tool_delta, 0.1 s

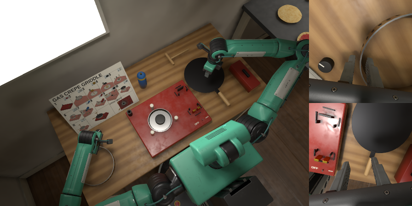R 251 1027 571, 1 100 1, 55 -1 83, 42. L -354 1218 217, 0 100 0, -22 0 -97, 22. Base. Camera 1280, -4 93 36, 100 4 0

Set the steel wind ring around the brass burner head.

R500500500500500500500 L500502506499500500500 B500500500
